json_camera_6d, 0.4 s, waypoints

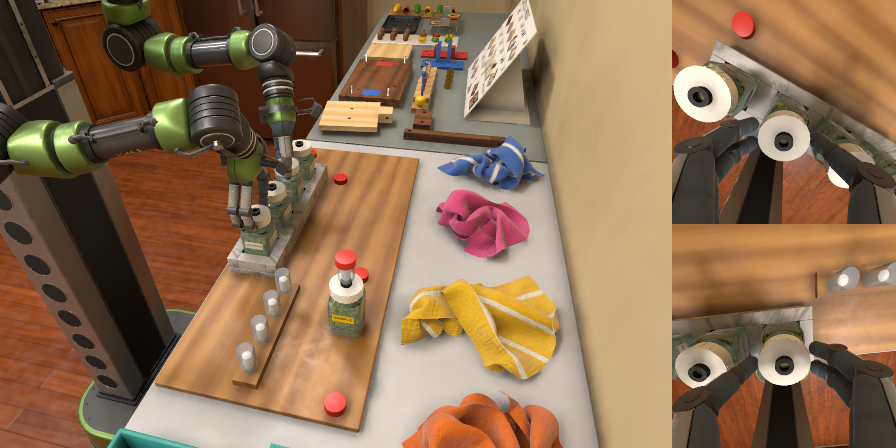R -151 -21 869, 3 79 61, -26 60 -76, 54, tips 0 -36 145, 12 35 146, -12 35 147. L -108 -132 1003, 2 77 64, 17 63 -76, 55, tips 0 36 145, 12 -35 146, -12 -36 147. Base. Camera 650, -3 -78 -63
{"right": {"position": [-0.151, -0.021, 0.869], "rotation": [0.965, 0.136, -0.225, -0.261, 0.599, -0.757], "gripper": 0.054, "thumb": [0.000, -0.036, 0.145], "index": [0.012, 0.035, 0.146], "middle": [-0.012, 0.035, 0.147]}, "left": {"position": [-0.108, -0.132, 1.003], "rotation": [0.986, -0.125, 0.114, 0.168, 0.626, -0.761], "gripper": 0.055, "thumb": [0.000, 0.036, 0.145], "index": [0.012, -0.035, 0.146], "middle": [-0.012, -0.036, 0.147]}, "base": [0.000, 0.000, 0.000]}

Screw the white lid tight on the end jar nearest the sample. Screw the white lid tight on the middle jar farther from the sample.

{"right": {"position": [-0.150, -0.021, 0.869], "rotation": [0.909, -0.281, 0.307, 0.415, 0.553, -0.722], "gripper": 0.045, "thumb": [0.000, -0.031, 0.145], "index": [0.012, 0.030, 0.146], "middle": [-0.012, 0.030, 0.147]}, "left": {"position": [-0.106, -0.132, 1.002], "rotation": [0.657, -0.488, 0.575, 0.754, 0.394, -0.526], "gripper": 0.045, "thumb": [0.000, 0.031, 0.145], "index": [0.012, -0.030, 0.146], "middle": [-0.012, -0.031, 0.147]}, "base": [0.000, 0.000, 0.000]}
